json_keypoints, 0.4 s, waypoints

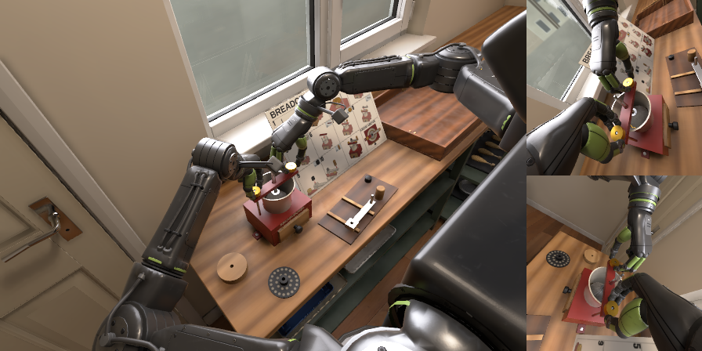R 493 -60 177, 0 -1 -100, 30 95 -1, 21, tips 14 28 124, 23 65 125, 7 65 124, -10 41 58, -21 40 52. L 494 65 178, 1 0 -100, -62 78 -1, 21, tips 15 -28 124, 24 -64 125, 6 -63 125, -10 -40 62, -21 -39 56. Base. Camera 63 296 682, 62 -38 -69, -62 -77 -13
{"right": {"points": [493.0, -59.4, 297.2, 486.8, -79.8, 177.3, 499.3, -40.3, 177.1], "thumb": [14.0, 28.5, 124.0], "index": [23.3, 64.6, 124.6], "middle": [6.6, 65.2, 124.2], "ring": [-9.8, 41.1, 57.8], "little": [-21.5, 40.0, 52.3]}, "left": {"points": [493.4, 64.9, 297.8, 481.6, 80.8, 177.7, 507.0, 48.9, 177.9], "thumb": [15.2, -27.8, 124.0], "index": [23.9, -64.3, 125.3], "middle": [6.2, -62.9, 124.6], "ring": [-9.8, -40.1, 61.9], "little": [-20.6, -39.3, 55.8]}, "base": [0.0, 0.0, 0.000]}

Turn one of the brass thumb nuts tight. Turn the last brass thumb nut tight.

{"right": {"points": [493.6, -58.8, 297.5, 484.9, -68.8, 177.5, 502.6, -49.0, 177.5], "thumb": [16.7, 41.9, 120.4], "index": [23.0, 61.0, 123.5], "middle": [6.3, 61.2, 122.8], "ring": [-9.8, 42.0, 56.1], "little": [-21.5, 41.3, 51.2]}, "left": {"points": [492.6, 65.5, 298.7, 490.4, 78.3, 178.7, 496.6, 52.8, 178.8], "thumb": [15.9, -36.4, 121.8], "index": [22.8, -57.0, 123.4], "middle": [6.1, -58.9, 123.2], "ring": [-9.7, -40.5, 57.6], "little": [-20.6, -39.3, 53.2]}, "base": [-0.3, 0.3, 0.000]}
